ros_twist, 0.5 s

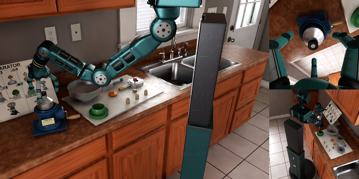R 645 132 203, -1 0 -100, -100 7 1, 113, tips 0 -69 152, 54 31 152, -55 32 152. Base. Camera -70 959 752, 25 -85 -46, -96 -29 1

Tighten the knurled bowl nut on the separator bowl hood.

twist: {linear: {x: 0.010, y: -0.001, z: 0.002}, angular: {x: 0.00, y: -0.02, z: 0.08}}
gripper: {position: 0.110}
thumb: {thumb_x: 0.000, thumb_y: 0.006, thumb_z: 0.002}
index: {index_x: 0.000, index_y: 0.000, index_z: 0.000}
middle: {middle_x: 0.000, middle_y: 0.000, middle_z: 0.000}
cmd_vel: {linear: {x: 0.000, y: 0.000}, angular: {z: -0.004}}
